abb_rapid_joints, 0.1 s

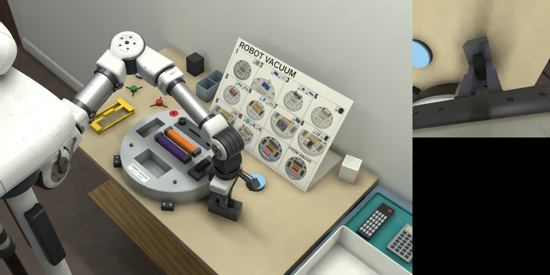R joints -12 105 101 117 81 74 -24, 553 -307 854, 0 -1 -100, -98 -21 0, 17. Torso joints 603. Base. Camera -98 -742 1906, 55 42 -72, 61 -79 0
MoveAbsJ [-12.5,105.2,100.6,116.8,81.1,73.6,-23.9], vmax, fine, tool0;
g_MoveTo 17.4;
Set_torso [603.5];
Set_base [0.0,0.0,0.0];

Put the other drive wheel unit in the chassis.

MoveAbsJ [-13.0,106.1,99.2,117.0,79.7,74.4,-23.6], vmax, fine, tool0;
g_MoveTo 8.4;
Set_base [-0.2,0.1,0.0];
